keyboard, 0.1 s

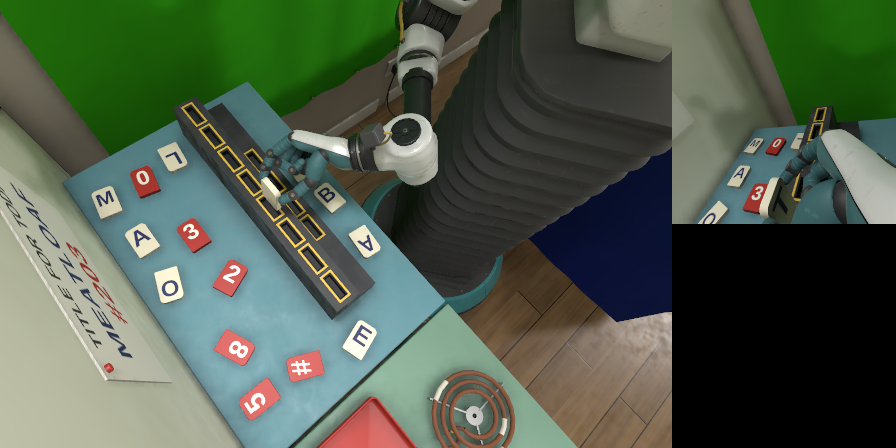R -34 586 303, -64 55 -54, -65 -1 76, 23, tips 14 20 124, 15 71 125, 6 45 63, -10 43 56, -22 42 51. Base. Camera 738, 10 92 38, 99 -11 0

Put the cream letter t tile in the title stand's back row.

> x15 little 0 -1 1
